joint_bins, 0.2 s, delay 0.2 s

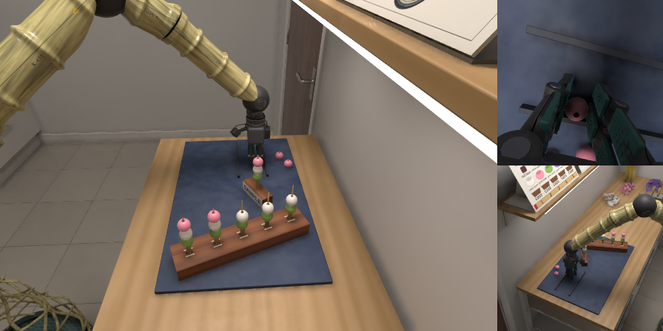R joints 130 19 -35 86 22 -45 20, 695 -694 37, 0 0 -100, 95 31 0, 28. Torso joints 610. Base. Camera -141 -918 647, 77 23 -59, 29 -96 0

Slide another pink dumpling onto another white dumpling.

130 127 127 129 127 127 128 42 128 128 128 128
